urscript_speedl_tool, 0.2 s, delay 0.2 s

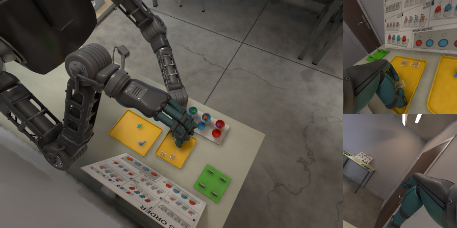R -31 474 220, 43 87 -26, 74 -50 -46, 96, tips 15 -12 123, 21 106 124, 4 106 125, -13 107 122. L -56 996 367, -24 97 -9, -35 0 94, 13, tips 17 -27 106, 17 -67 107, 6 -43 74, -10 -40 66. Base. Camera 995, -6 89 45, 100 7 0

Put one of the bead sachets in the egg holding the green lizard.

speedl(in_tool([0.000, 0.000, 0.000, 0.00, 0.00, 0.00]), a=5) # right
rq_move(0) # right
set_thumb([0.000, 0.000, 0.000]) # right
set_index([0.000, 0.000, 0.000]) # right
set_middle([0.000, 0.000, 0.000]) # right
set_ring([0.000, 0.000, 0.000]) # right
speedl(in_tool([-0.002, 0.001, 0.002, 0.00, 0.00, 0.00]), a=5) # left
rq_move(241) # left
set_thumb([0.000, 0.000, 0.000]) # left
set_index([0.006, 0.015, 0.003]) # left
set_middle([0.000, 0.000, 0.000]) # left
set_ring([0.000, 0.000, 0.000]) # left
set_base([0.000, 0.000, 0.00])
